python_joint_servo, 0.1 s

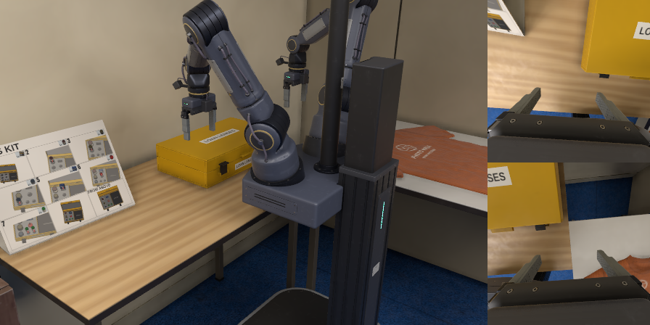R joints 29 2 10 119 -24 55 -6, 327 -346 236, 1 0 -100, 0 -100 0, 110. L joints 19 17 40 119 -35 60 41, 361 164 237, 1 0 -100, 0 -100 0, 109. Torso joints 533. Base. Camera -738 1296 778, 58 -72 -38, -78 -63 0
right.servo_j([0.506, 0.036, 0.182, 2.075, -0.412, 0.951, -0.102])
right.gripper.move(0.110)
left.servo_j([0.340, 0.302, 0.701, 2.079, -0.613, 1.042, 0.723])
left.gripper.move(0.109)
torso.move(0.533)
base.move(0.000, 0.000, 0.000)

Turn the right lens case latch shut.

right.servo_j([0.508, 0.039, 0.180, 2.068, -0.413, 0.960, -0.106])
left.servo_j([0.357, 0.283, 0.698, 2.089, -0.603, 1.043, 0.697])
